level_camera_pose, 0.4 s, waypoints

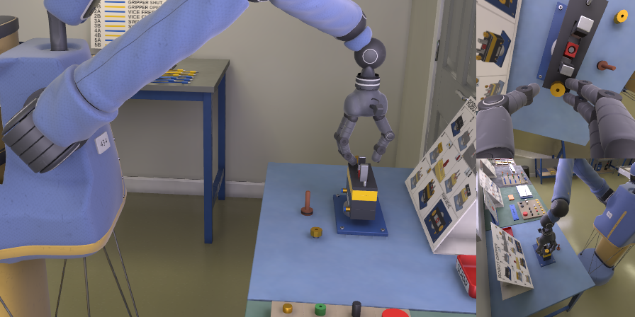R 323 543 1524, 0 100 0, -99 0 -17, 44, tips 0 -41 177, 15 27 178, -15 25 178. Base. Camera 680, 0 34 94, 100 -1 0
R581636631500600500401500483044t500500500i500500500m500500500 B500500500

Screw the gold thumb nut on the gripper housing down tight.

R581635631500600500401500483033t500508500i500497500m500496500
